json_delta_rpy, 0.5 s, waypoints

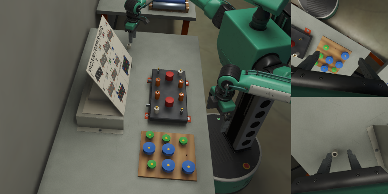R 544 -423 91, -1 0 -100, 59 81 0, 44. L 425 380 264, 0 0 -100, 0 100 0, 110. Base. Camera 945 1016 1151, -23 -65 -72, -96 28 5

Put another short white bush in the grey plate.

{"right": {"position": {"x": 124.9, "y": -116.2, "z": -30.4}, "rotation": {"roll": -0.2, "pitch": -0.3, "yaw": -1.3}}, "left": {"position": {"x": -0.3, "y": -0.1, "z": 0.6}, "rotation": {"roll": 0.0, "pitch": -0.1, "yaw": 0.0}}, "base": {"forward": 0.0, "left": -0.1, "turn_left": 0.0}}
